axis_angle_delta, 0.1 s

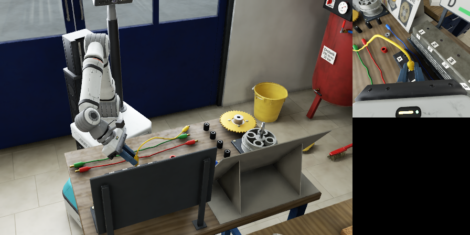R 561 -209 104, 55 45 -70, 65 -76 2, 15. Base. Camera 1393 -790 1030, -59 55 -59, 67 74 3

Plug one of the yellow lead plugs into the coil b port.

position: 1.0 0.3 -0.4; rotation: 0.79 -0.58 -0.21 2.8; gripper: 0.0
base: 0.0 0.0 0.0
